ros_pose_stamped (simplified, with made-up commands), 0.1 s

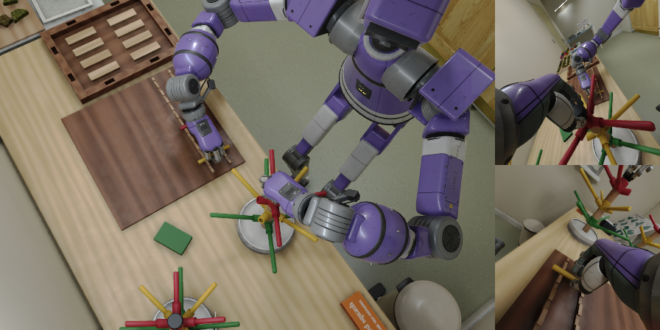R 432 -188 32, 3 13 -99, 20 97 13, 14, tips 15 32 124, 23 61 125, 6 61 125, -10 40 66. L 468 67 260, -3 -17 -99, 0 99 -17, 23, tips 15 -27 124, 24 -64 125, 6 -66 125, -11 -43 56. Base. Camera 817 237 1266, -32 -25 -92, -72 69 6
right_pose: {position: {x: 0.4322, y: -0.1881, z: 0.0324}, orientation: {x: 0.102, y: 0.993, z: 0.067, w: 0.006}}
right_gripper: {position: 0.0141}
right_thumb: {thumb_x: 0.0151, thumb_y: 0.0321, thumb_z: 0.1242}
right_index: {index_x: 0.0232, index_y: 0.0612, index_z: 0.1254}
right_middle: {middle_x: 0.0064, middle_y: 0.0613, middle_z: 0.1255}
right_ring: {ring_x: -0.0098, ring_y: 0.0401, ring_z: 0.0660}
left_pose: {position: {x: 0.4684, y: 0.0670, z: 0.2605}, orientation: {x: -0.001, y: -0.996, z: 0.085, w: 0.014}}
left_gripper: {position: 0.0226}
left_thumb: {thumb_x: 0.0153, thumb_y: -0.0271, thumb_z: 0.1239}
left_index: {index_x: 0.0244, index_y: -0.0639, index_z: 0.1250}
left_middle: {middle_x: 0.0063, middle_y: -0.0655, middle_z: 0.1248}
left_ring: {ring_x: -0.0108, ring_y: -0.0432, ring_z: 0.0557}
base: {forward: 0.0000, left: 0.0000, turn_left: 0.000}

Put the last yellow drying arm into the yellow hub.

right_pose: {position: {x: 0.4327, y: -0.1883, z: 0.0263}, orientation: {x: 0.102, y: 0.993, z: 0.066, w: 0.006}}
right_gripper: {position: 0.0142}
right_thumb: {thumb_x: 0.0152, thumb_y: 0.0320, thumb_z: 0.1243}
right_index: {index_x: 0.0232, index_y: 0.0613, index_z: 0.1254}
right_middle: {middle_x: 0.0064, middle_y: 0.0613, middle_z: 0.1254}
right_ring: {ring_x: -0.0098, ring_y: 0.0401, ring_z: 0.0661}
left_pose: {position: {x: 0.4695, y: 0.0665, z: 0.2551}, orientation: {x: -0.001, y: -0.996, z: 0.084, w: 0.016}}
left_gripper: {position: 0.0077}
left_thumb: {thumb_x: 0.0155, thumb_y: -0.0540, thumb_z: 0.1141}
left_index: {index_x: 0.0218, index_y: -0.0507, index_z: 0.1206}
left_middle: {middle_x: 0.0061, middle_y: -0.0527, middle_z: 0.1198}
base: {forward: -0.0001, left: -0.0001, turn_left: 0.000}
